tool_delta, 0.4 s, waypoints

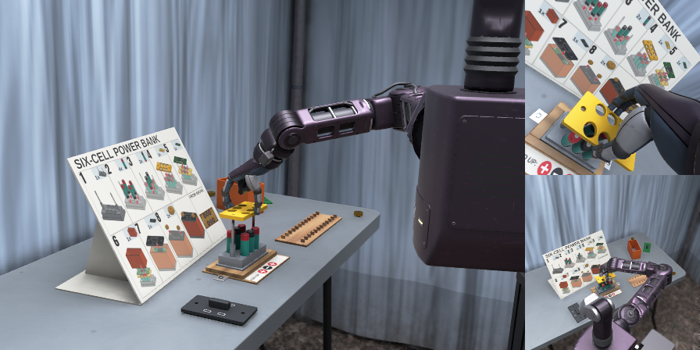R -32 374 1252, 2 100 0, -88 1 47, 53, tips 12 5 105, 20 70 105, 5 70 105, -8 36 47, -18 35 42. Base. Camera 505, 1 23 97, 100 -3 0

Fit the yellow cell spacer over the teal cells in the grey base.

R500500505500500500485t501516499i499492500m500492499r500500500l500500500 B500500500
